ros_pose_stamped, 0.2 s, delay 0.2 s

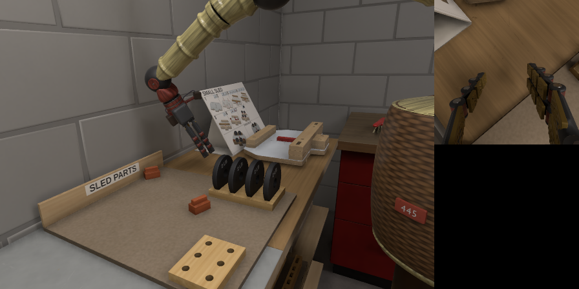R 441 -586 92, -49 -3 -87, -5 100 0, 70. Base. Camera 707 321 390, -32 -90 -29, -94 34 -3
pose: {position: {x: 0.4410, y: -0.5864, z: 0.0925}, orientation: {x: 0.026, y: -0.967, z: 0.008, w: 0.251}}
gripper: {position: 0.0695}
base: {forward: 0.0000, left: 0.0000, turn_left: 0.000}

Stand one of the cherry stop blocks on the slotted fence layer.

pose: {position: {x: 0.4930, y: -0.5744, z: 0.0909}, orientation: {x: 0.258, y: -0.928, z: 0.073, w: 0.257}}
